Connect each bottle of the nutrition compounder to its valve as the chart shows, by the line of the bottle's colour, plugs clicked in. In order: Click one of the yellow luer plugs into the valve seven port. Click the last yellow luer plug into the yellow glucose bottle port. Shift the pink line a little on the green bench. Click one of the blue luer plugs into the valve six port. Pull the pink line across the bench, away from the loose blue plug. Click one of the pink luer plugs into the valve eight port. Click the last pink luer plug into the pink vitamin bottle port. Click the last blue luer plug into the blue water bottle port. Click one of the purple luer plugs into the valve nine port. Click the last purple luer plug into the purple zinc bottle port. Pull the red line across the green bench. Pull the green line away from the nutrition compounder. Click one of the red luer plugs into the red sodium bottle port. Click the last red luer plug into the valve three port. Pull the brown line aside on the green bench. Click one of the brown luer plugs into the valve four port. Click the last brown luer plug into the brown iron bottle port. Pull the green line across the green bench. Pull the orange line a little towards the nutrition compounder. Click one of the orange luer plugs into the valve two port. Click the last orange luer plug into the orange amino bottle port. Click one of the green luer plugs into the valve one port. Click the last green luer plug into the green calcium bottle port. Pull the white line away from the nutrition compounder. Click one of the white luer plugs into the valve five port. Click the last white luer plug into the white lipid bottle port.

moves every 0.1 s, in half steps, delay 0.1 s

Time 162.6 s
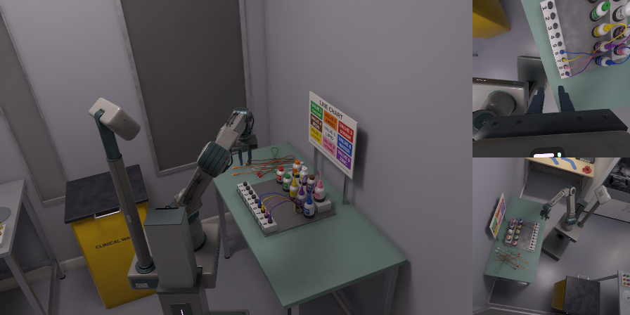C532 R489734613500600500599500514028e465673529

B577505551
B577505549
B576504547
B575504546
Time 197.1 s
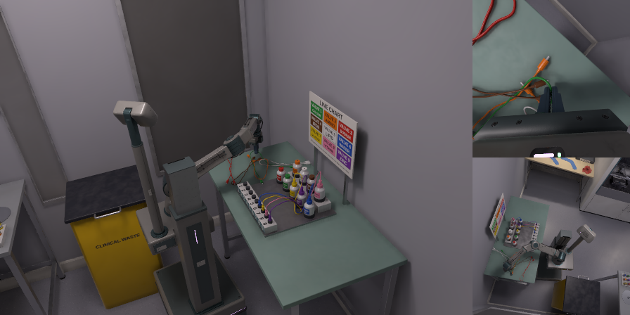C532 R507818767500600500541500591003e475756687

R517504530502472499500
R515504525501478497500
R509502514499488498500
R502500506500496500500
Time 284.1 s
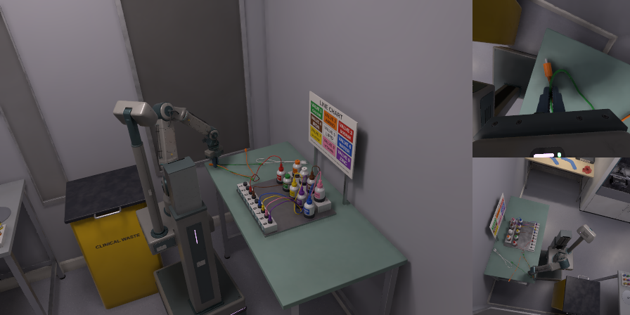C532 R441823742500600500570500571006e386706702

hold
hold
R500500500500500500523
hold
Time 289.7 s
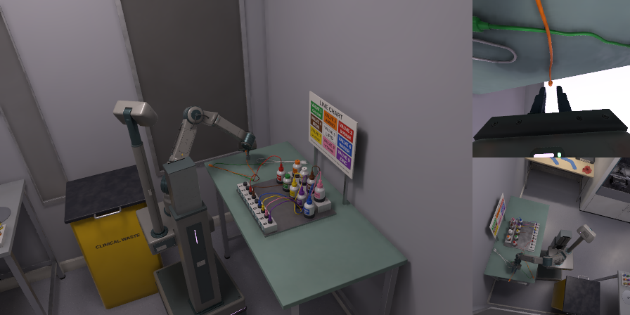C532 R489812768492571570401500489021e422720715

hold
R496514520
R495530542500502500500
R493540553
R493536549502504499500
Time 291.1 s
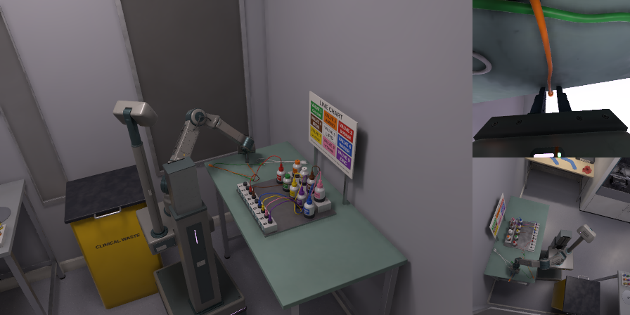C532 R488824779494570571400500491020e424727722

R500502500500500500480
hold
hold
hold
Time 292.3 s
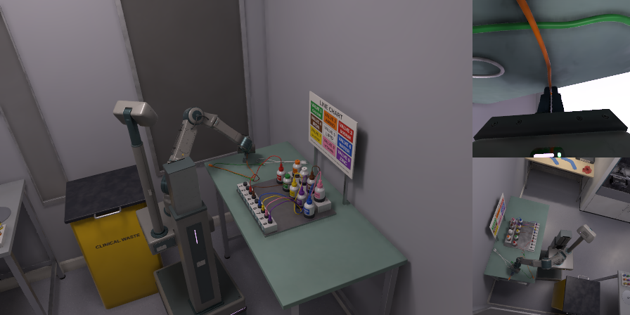C532 R492821775507570571400500509003e421724720

R526494483500534500500
R528500484499534498500
R528510488499534498500
R523516492498534501500
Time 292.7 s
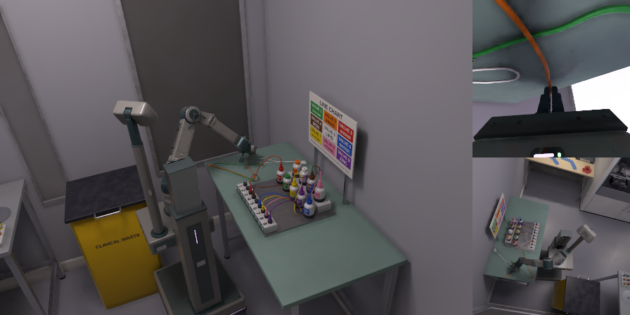C532 R497820772524570567406500534003e418722719

R516520497498530501500
R511518501500522500500
R504512501499512498500
hold
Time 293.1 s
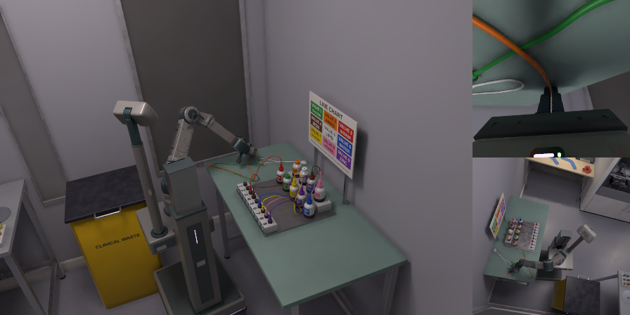C532 R500824771536571561414500551003e415723721

R502504499500502500500
hold
hold
hold
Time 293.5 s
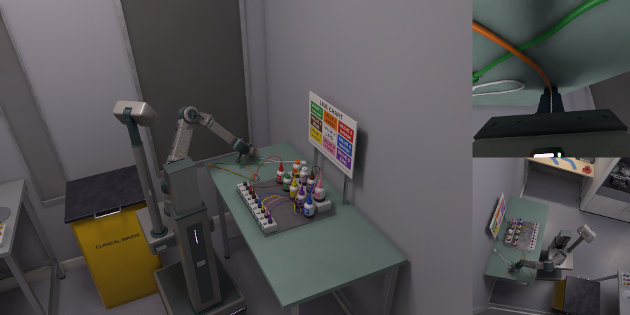C532 R500824771537570561415500552003e415723722

R500504500500498500525
hold
hold
R508504497
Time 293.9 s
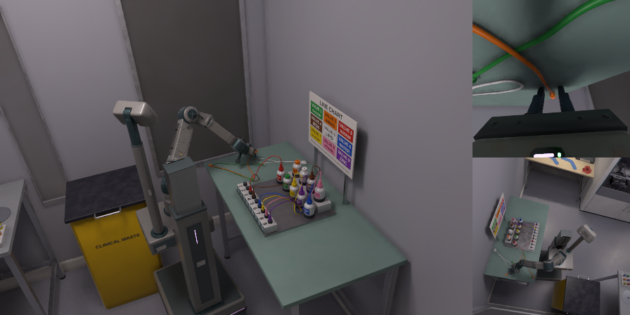C532 R500824771536570561414500551027e415723722

R505500496
R501492489
R491480480
R479462469
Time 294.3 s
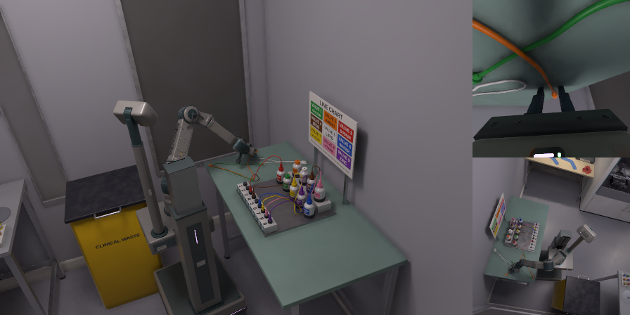C532 R500823770536570561414500551028e415722721

R475446464500498500497
R480430471505488503500
R492424488509478501500
R508438523511478501500
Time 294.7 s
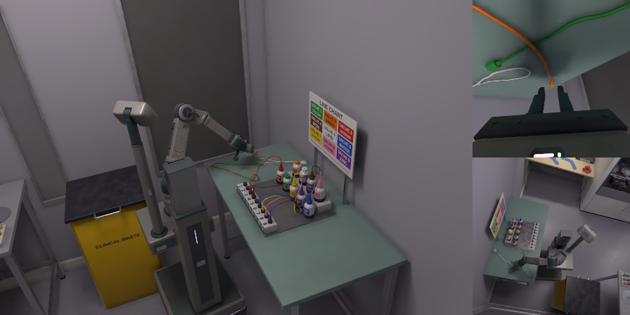C532 R496811764533569564412498547025e411714711

R519464550508484497500
R528498552496496499500
R529524535487504500500
R517536518489504499500
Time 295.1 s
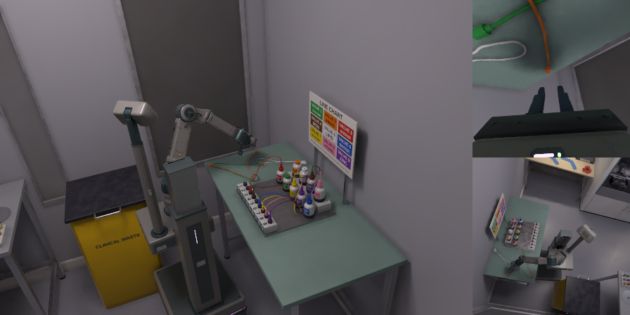C532 R500805772528568567408499540025e414714710

R504536507
R500526500
R499516498
hold
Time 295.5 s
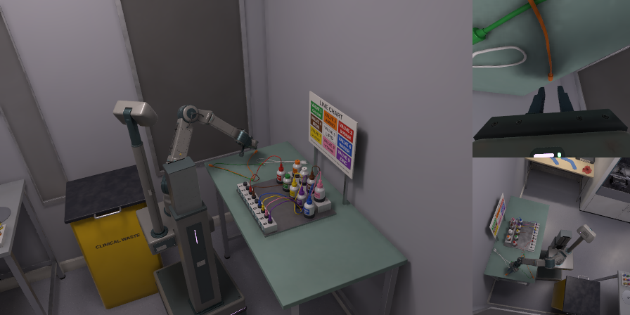C532 R501812773529570565409500541025e415718716

hold
hold
hold
R508518518500508500500
R517536537500514500500
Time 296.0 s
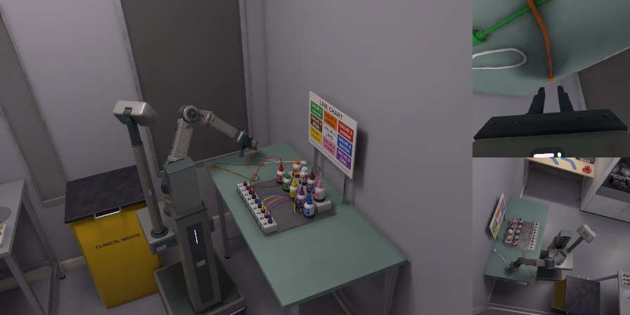C532 R501812773529570565409500541025e416719716

R516544541498514501500
R512536530500510500500
R506528517
R503524509
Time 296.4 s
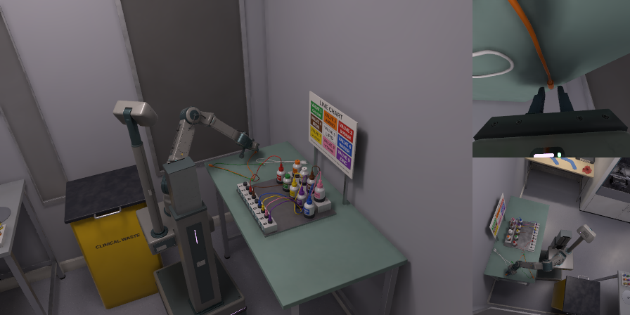C532 R504820780534571562413500549025e417725723

R501518504
R500512500500500500491
R500508500
hold
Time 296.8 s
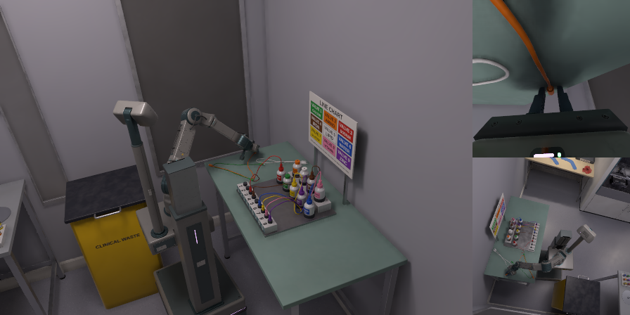C532 R505824781535570562413500549016e418728725

hold
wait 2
R498504501498500501484
R498502501
hold
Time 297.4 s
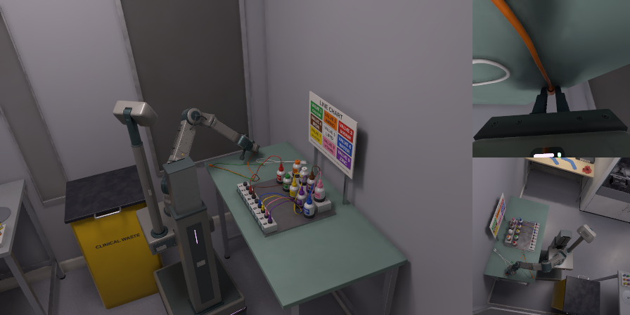C532 R505824781535570562413500549013e418728725

hold
hold
hold
R494484489500502506500
R488466477501508515500
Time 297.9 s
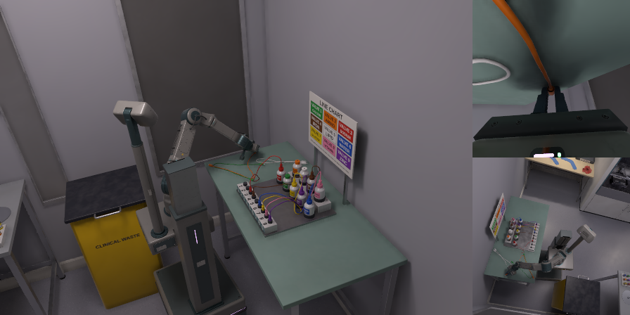C532 R505824781535571561413500549013e418727725

R480450452501514523500
R473448433499518530500
R470450417499522534500
R471454413499524534500
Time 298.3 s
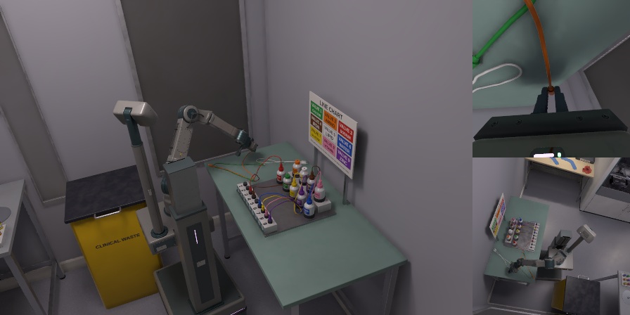C532 R500814770529576559420485558013e415719716

R472458410499524534500
R474460410501522534500
R475462407501522534500e483470451
R476462405501524534500e484474453
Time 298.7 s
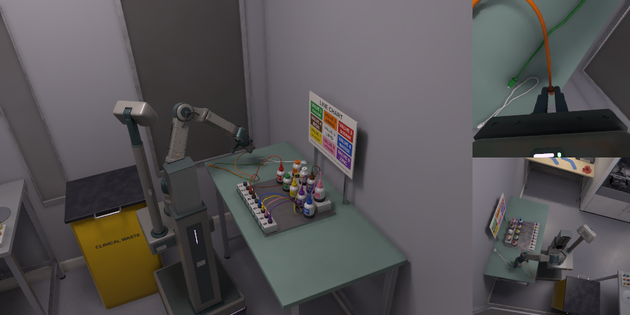C532 R494805752520581555436468570013e411710704

R476462405501526534500
R478462404501526534500
R482464403501524534500
R484466404500524532500
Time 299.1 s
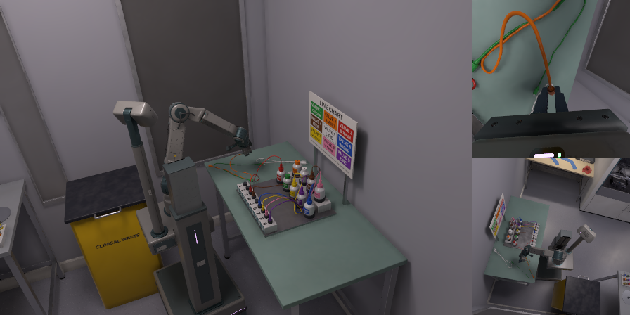C532 R490797732510584553459455579013e408704693

R485466406502526531500
R485466406502528531500
R488468407504528530500
R490470408504528530500
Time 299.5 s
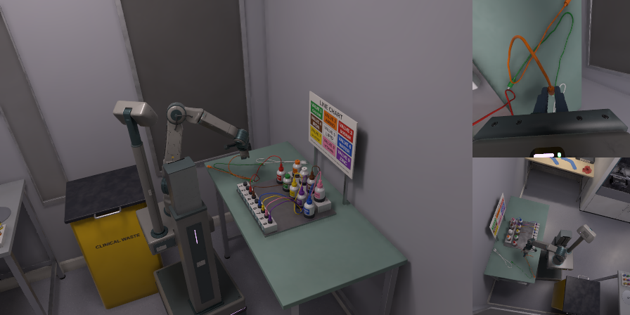C532 R486790710501584554489446583013e407700681

R491472412504528530500
R492474414505528528500
R494480420505528528500
R493482424505528528500
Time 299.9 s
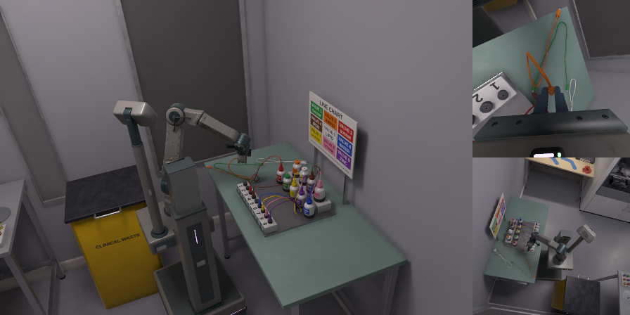C532 R485785694497582557514443581013e408700677

R495486430505530526500
R495488434506530525500
R494492439506532525500
R497496446506532523500
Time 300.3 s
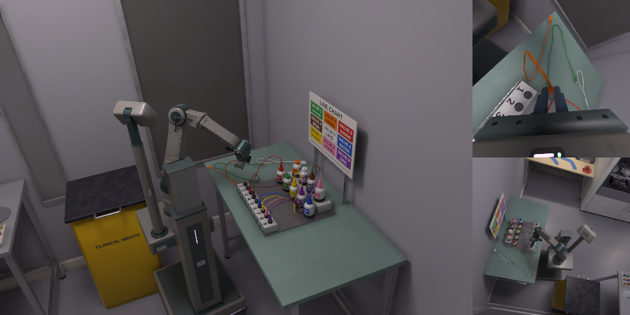C532 R483782680494578562541445573013e412700677

R497500453505532521500
R496504457505532521500
R495506461505534521500
R497508465507534521500
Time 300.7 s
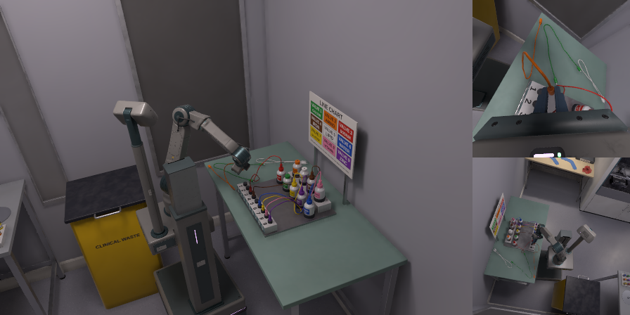C532 R482782670498575566565451558013e417702677

R497508472506534519500
R498512475504534518500e515506508
R495512480504536518500
R496512482504536518500
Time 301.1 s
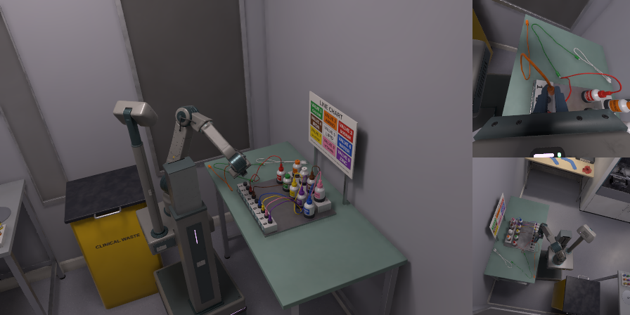C532 R482784664505572569583459537013e421703678

R497514484505536515500
R498514488505536515500
R499516490505536515500
R499516492505536515500
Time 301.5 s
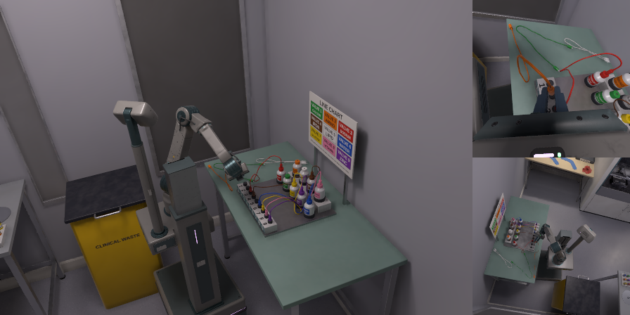C532 R481787661515570569594468512013e422703679

R500514494504538513500e495502516
R498514494504538513500e493504522
R499514496504538513500e493504523
R501516497504538511500
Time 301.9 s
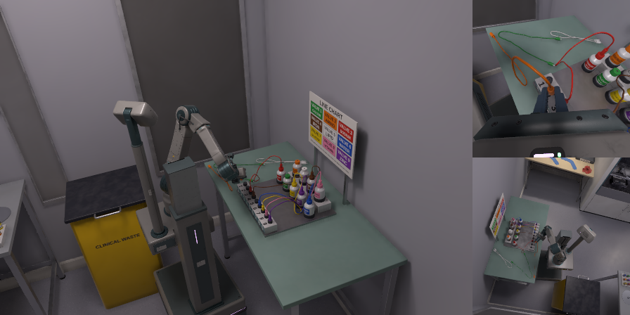C532 R481790660527570566596478485013e421704682

R501514497504538511500
R500514500506538511500
R502514499506538511500
R503514501506538511500
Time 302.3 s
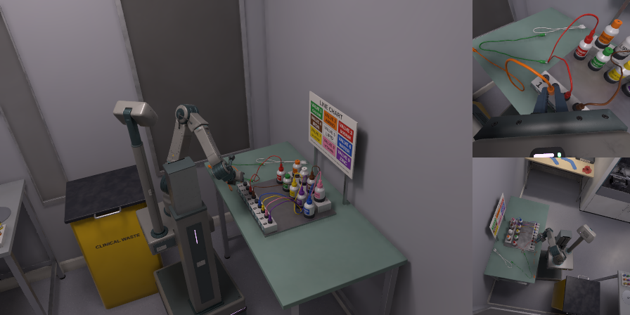C532 R481793659538570560590486458013e419705687

R503514501505538509500e501516546
R503514503507538508500e501520548
R505514503507538508500
R505514503507538508500
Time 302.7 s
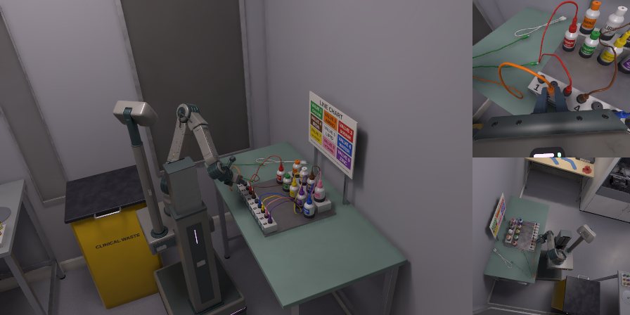C532 R482796660549570551576494435013e419708696

R505512503504536507500
R509512508504530505500
R525514519503518503500
R539516527e511516521
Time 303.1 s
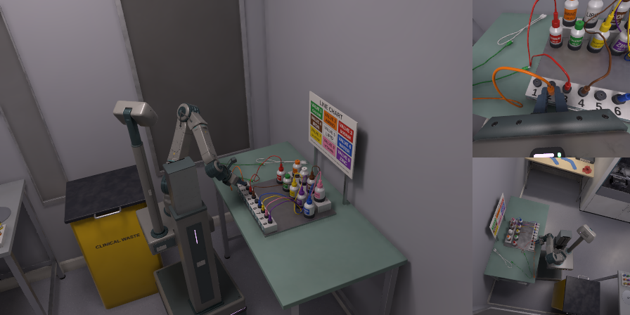C532 R484799661557571541558500419013e418712705

R530512521
hold
hold
R500498500
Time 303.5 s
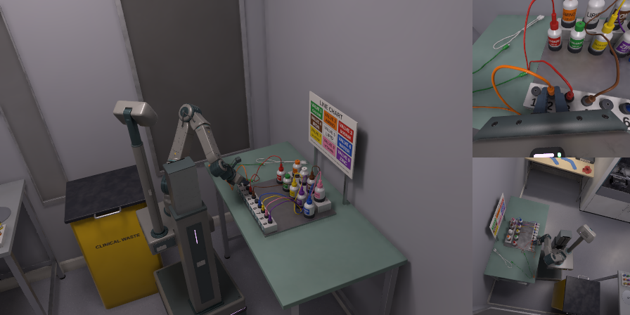C532 R488801664558571541557501418013e419715708

hold
R500500500
hold
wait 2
R501506502
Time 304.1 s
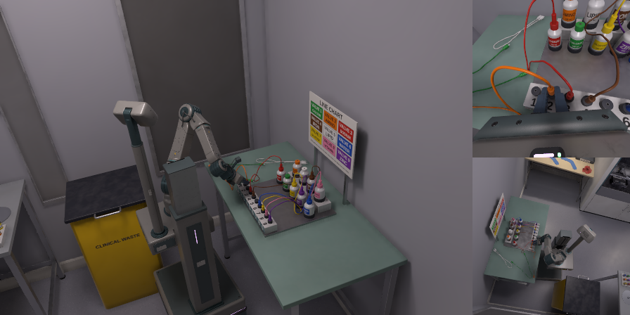C532 R489801664558571541558501418013e419715708

R503510503
R503514503
R503514501
R500518500
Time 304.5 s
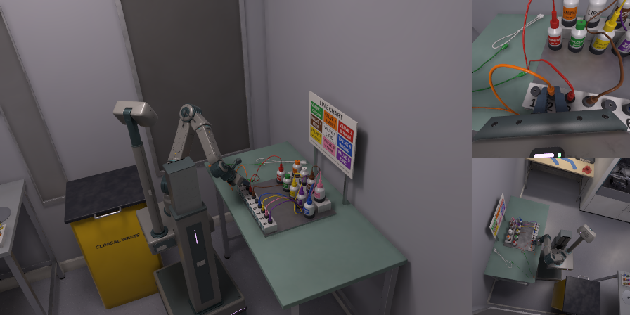C532 R489803665558571541558501418013e420715708

R500520500
R500514500
R500510500
hold
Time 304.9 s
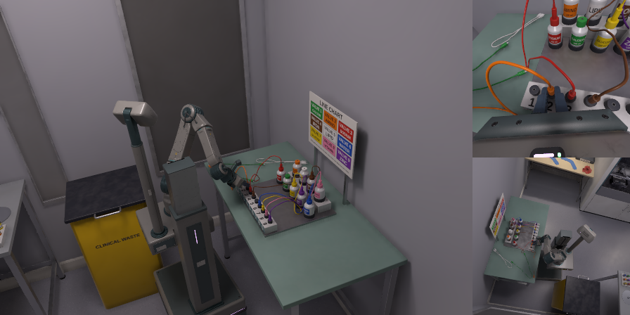C532 R489805665558570542558501418013e423715706

hold
R500516500
R500524500
R500522500
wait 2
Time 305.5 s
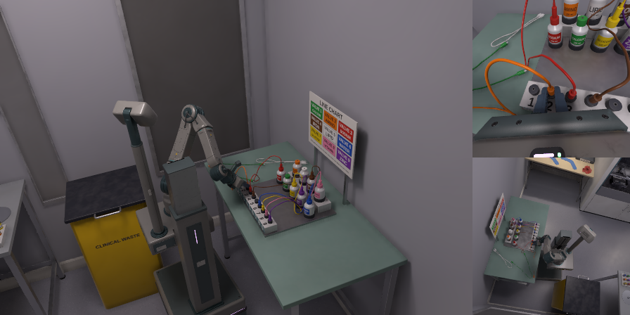C532 R489806665559569542558500418013e424715705

hold
R498508501
R498500501e494506515
R497498499
hold
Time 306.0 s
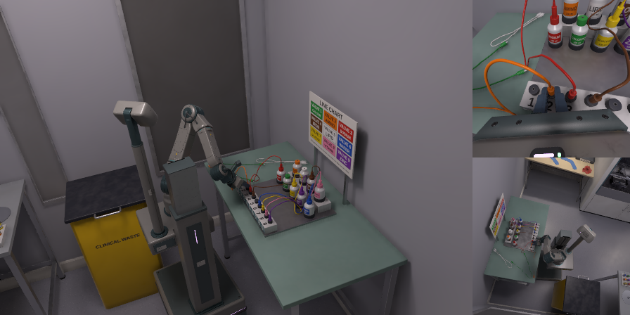C532 R489806665558570541558500418013e423715706

hold
R499498498500500500515
hold
hold
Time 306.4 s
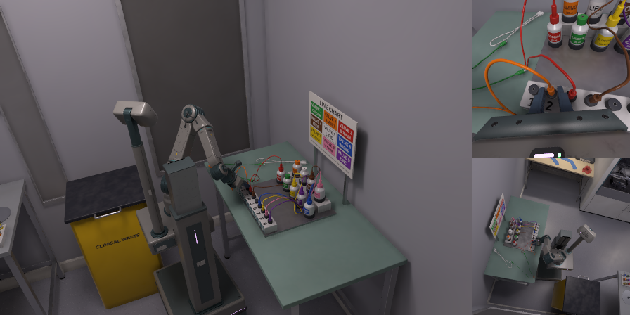C532 R489806665558571541558500418028e423715707

hold
R498498501
R492490494
R483480489
R470466481
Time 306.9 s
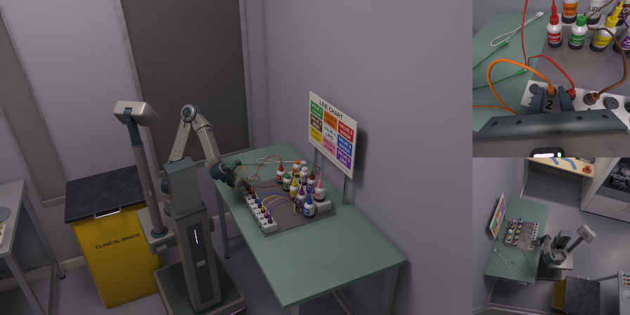C532 R488805664558571541558500418028e422715707

R464454476501498502500
R472444486509492508500e478482484
R486438503520488514500e488480470
R506440532526484521500e492482469
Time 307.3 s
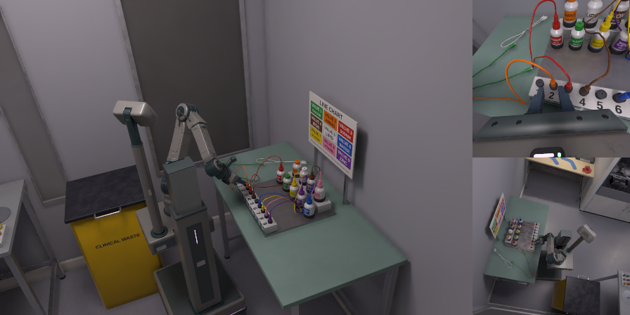C532 R482795661554571545560505420028e417712705

R524444557526484521500e492486477
R543456583523488518500e494496496
R553468594521494512500e498504511
R555484600517500507500e496514527
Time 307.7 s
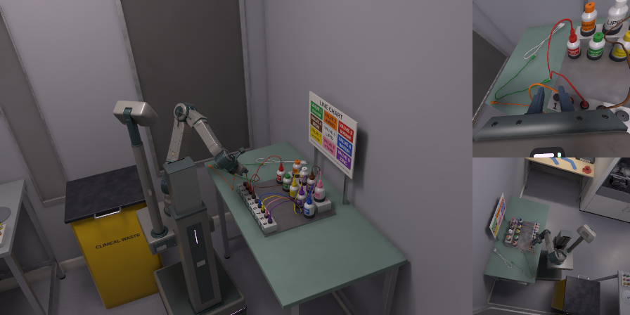C532 R488784674540568562565527429028e415709701

R555494600513504502500e493518536
R555506600510510499500e488524546
R553514600508516497500e481530555
R545526601504522494500e469536565
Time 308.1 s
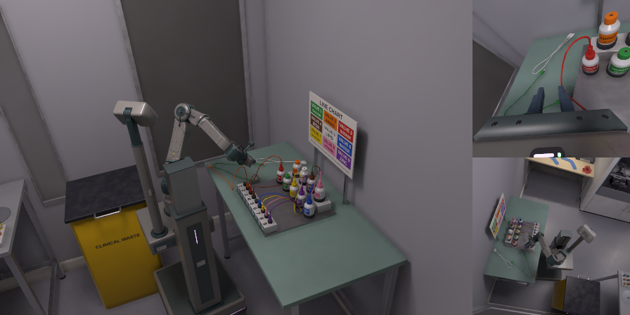C532 R499783694541563566561535429028e414713708

R538532599504528492500e457542574
R526540595503534490500e442550579
R513546588503538490500e426558580
R497548577503540490500e411564574
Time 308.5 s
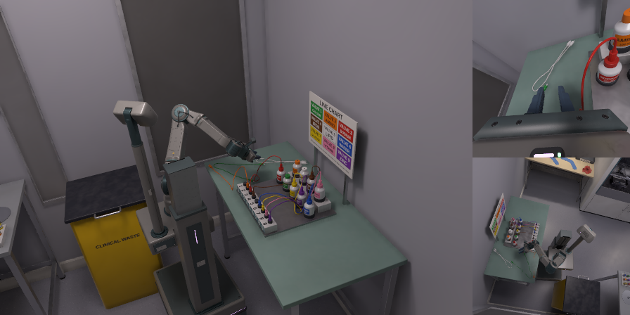C532 R506790715556559558548534419028e406721722

R483546567501540491503e400568566
R468544555502540493500e387566553
R453540550503540497500e379562537
R441536543504540499500e374546513
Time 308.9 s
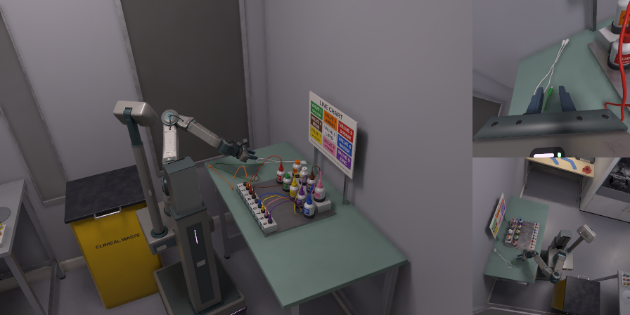C532 R502800729573555541525535410031e386734736

R429532539505540503504e377522485
R417530535505538509500e390480451
R408524529504536513500e419436418
R409516524504530518500e469392390
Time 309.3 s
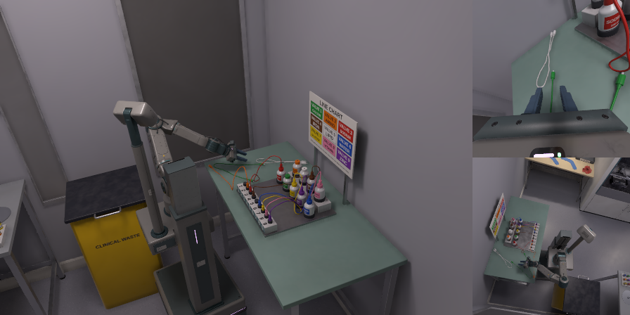C532 R486806737579557522498539408035e362739733

R416510520505526520500
R421504516506522523504
R420502514506518530500e589386364
R422498512505514534503
